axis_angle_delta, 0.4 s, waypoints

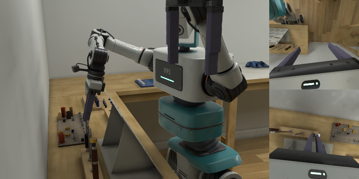R 445 -144 188, 26 -5 -97, -19 -98 0, 14. L 383 485 508, 0 0 -100, 0 100 0, 128. Base. Camera 770 1033 635, -41 -87 -27, -90 43 -2

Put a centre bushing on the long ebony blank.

right position: 0.0 0.0 -5.7; rotation: 0.41 -0.91 0.09 0.2; gripper: 0.0
left position: 0.0 0.0 0.0
base: 0.0 0.0 0.0
